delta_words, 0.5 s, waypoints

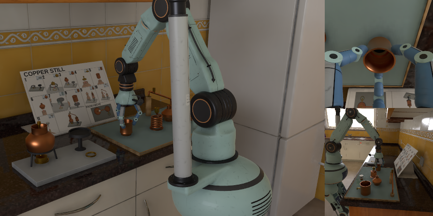R -138 567 1509, 0 100 1, -97 0 -25, 48, tips 0 -31 146, 28 17 147, -28 16 146. Base. Camera 630, 1 31 95, 100 -3 0

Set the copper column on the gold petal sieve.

R left 21 up 33 near 22 close 15t500512495i483490493m517491493 B500500500
